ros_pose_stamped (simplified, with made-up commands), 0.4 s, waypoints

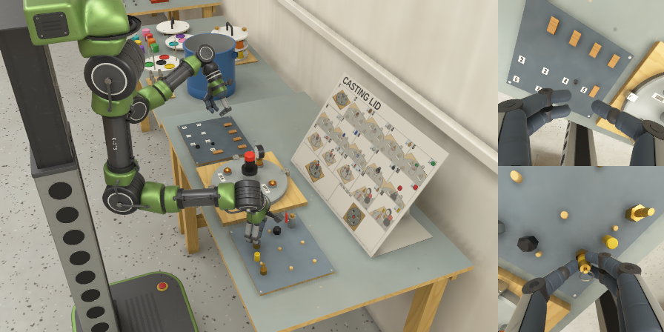R 417 -295 875, 0 0 -100, -73 -68 0, 8, tips 0 -11 145, 12 14 146, -12 14 146. L 487 302 972, 0 0 -100, 38 -92 0, 26, tips 0 22 129, 12 -21 131, -12 -21 131. Base. Camera -10 -1317 1987, 29 74 -60, 93 -36 1
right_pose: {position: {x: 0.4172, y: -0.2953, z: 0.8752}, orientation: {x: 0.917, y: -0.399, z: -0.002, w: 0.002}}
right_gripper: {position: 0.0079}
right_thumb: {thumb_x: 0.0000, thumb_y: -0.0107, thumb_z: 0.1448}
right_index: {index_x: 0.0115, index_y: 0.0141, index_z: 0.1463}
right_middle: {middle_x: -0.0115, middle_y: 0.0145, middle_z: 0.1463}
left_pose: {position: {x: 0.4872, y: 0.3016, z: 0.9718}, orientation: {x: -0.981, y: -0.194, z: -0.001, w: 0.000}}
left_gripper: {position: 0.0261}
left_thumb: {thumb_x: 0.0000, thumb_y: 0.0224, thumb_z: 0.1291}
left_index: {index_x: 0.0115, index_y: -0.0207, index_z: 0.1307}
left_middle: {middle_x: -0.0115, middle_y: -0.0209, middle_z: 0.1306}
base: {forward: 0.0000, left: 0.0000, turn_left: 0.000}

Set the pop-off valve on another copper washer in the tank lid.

right_pose: {position: {x: 0.4477, y: -0.2497, z: 0.9222}, orientation: {x: 0.934, y: -0.356, z: 0.000, w: 0.000}}
right_gripper: {position: 0.0000}
right_thumb: {thumb_x: 0.0000, thumb_y: 0.0028, thumb_z: 0.1385}
right_index: {index_x: 0.0115, index_y: 0.0023, index_z: 0.1416}
right_middle: {middle_x: -0.0115, middle_y: 0.0028, middle_z: 0.1418}
left_pose: {position: {x: 0.4875, y: 0.3026, z: 0.9715}, orientation: {x: -0.981, y: -0.194, z: -0.001, w: 0.000}}
left_thumb: {thumb_x: 0.0000, thumb_y: 0.0217, thumb_z: 0.1290}
left_index: {index_x: 0.0115, index_y: -0.0202, index_z: 0.1306}
left_middle: {middle_x: -0.0115, middle_y: -0.0210, middle_z: 0.1306}
base: {forward: -0.0006, left: 0.0004, turn_left: 0.000}
